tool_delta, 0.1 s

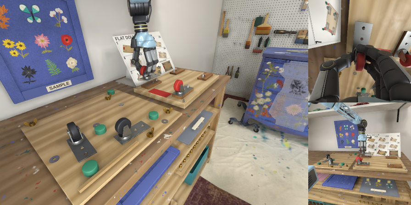R -51 208 703, 4 100 -4, 85 -6 -52, 24, tips 0 -24 175, 30 -1 173, 0 23 179, -30 15 178. Base. Camera 321, -2 48 88, 100 4 0

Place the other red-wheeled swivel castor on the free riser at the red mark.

R500501504499500504485t500517494i500500500m500483493r500490496 B500500500
